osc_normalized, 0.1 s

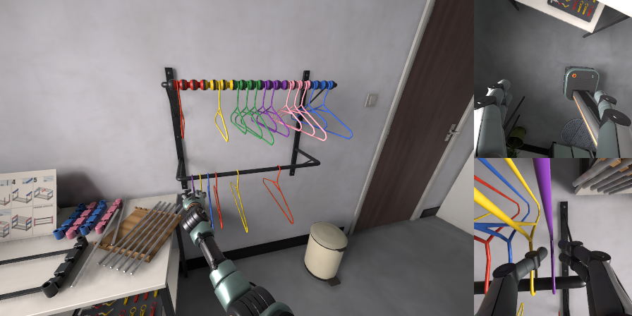R 831 -212 168, 96 -25 -16, 25 97 -1, 16, tips 0 -17 146, 12 16 147, -12 16 147. L 349 400 353, 0 0 -100, 0 -100 0, 126, tips 0 75 145, 12 -74 147, -12 -74 147. Base. Head -30 23. Camera 133 -45 642, 80 -46 -39, -50 -87 0

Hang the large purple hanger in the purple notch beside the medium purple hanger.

[0.044, -0.015, -0.009, 0.010, -0.006, -0.014, 0.86, 0.000, 0.032, 0.000, 0.000, -0.037, 0.000, 0.000, -0.038, 0.000, 0.000, 0.000, 0.000, 0.000, 0.000, 0.000, -1.00, 0.000, 0.000, 0.000, 0.000, 0.000, 0.000, 0.000, 0.000, 0.000, 0.000, 0.000, 0.000, 0.000, 0.000]
